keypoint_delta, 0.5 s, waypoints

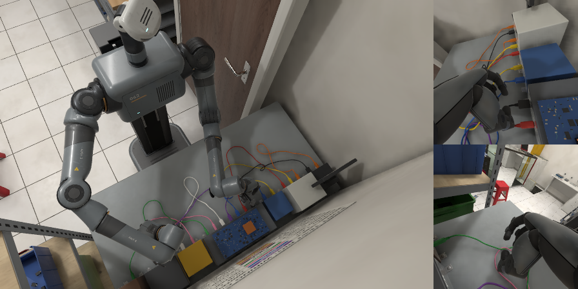R -188 1217 51, -8 97 -23, -83 6 55, 10, tips 17 28 107, 26 65 109, 6 44 75, -13 40 66. L 239 1264 237, 8 93 -36, -63 -23 -74, 11, tips 17 -27 107, 26 -65 109, 6 -44 75, -13 -40 67. Base. Camera 1342, 7 93 36, 100 -7 0

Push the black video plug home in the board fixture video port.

R500499501500501500500501500t500500500i500500500m500500500r500501500 L502449556493477461513486465t500506500i501494500m500500500r500500500 B500500500
